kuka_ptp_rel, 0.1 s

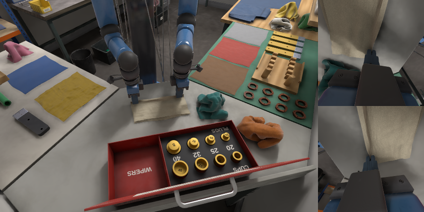R joints -5 -2 105 -1 -103 -77, 422 -189 20, 0 -1 -100, 99 -14 1, 2. L joints -27 11 90 0 -101 -71, 457 22 21, 0 0 -100, -99 14 0, 3. Torso joints 687. Base. Camera 969 -246 625, -61 19 -77, 33 95 -2

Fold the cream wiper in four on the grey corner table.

R: GRIP(39.3)
L: GRIP(37.4)
